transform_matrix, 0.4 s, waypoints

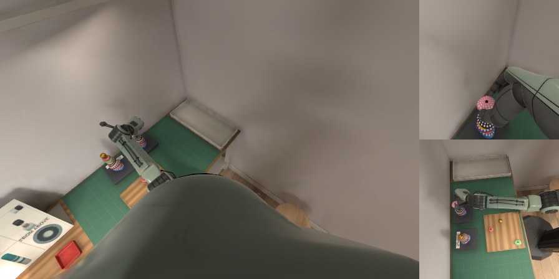R 719 401 225, 29 44 -85, 84 -54 0, 22, tips 21 29 148, 20 85 150, 8 54 76, -13 52 67. Base. Camera 99 -9 980, 53 -7 -84, -13 -99 0
matrix: 0.456 0.842 0.287 0.719 0.715 -0.539 0.445 0.401 0.529 0.002 -0.849 0.225; gripper: 0.022; thumb: 0.021 0.029 0.148; index: 0.020 0.085 0.150; middle: 0.008 0.054 0.076; ring: -0.013 0.052 0.067
base: 0.000 0.000 0.000

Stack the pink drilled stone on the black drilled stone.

matrix: 0.456 0.843 0.287 0.718 0.715 -0.539 0.446 0.401 0.530 0.002 -0.848 0.204; gripper: 0.007; thumb: 0.023 0.048 0.143; index: 0.023 0.067 0.146; middle: 0.008 0.054 0.075
